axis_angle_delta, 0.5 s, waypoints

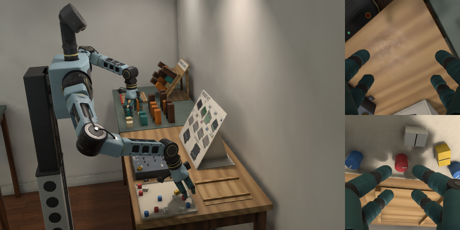R 472 -393 39, 34 6 -94, -16 99 0, 24, tips 18 -20 131, 19 20 131, -19 20 131, -19 -20 131. L 329 332 156, 0 0 -100, 60 80 0, 80, tips 19 48 131, 19 -48 131, -19 -47 131, -19 47 131. Base. Camera 181 -1826 902, 16 93 -34, 98 -18 -4

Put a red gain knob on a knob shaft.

right position: 0.0 0.0 -1.0; rotation: -0.21 -0.30 0.93 0.5; gripper: 1.4; thumb: 0.0 0.5 0.0; index: 0.0 -0.5 0.0; middle: 0.0 -0.5 0.0; ring: 0.0 0.5 0.0
left position: -0.1 0.0 0.1; rotation: -0.17 -0.64 -0.75 0.9; gripper: 8.0; thumb: 0.0 0.0 0.0; index: 0.0 0.0 0.0; middle: 0.0 0.0 0.0; ring: 0.0 0.0 0.0
base: 0.0 0.0 0.0
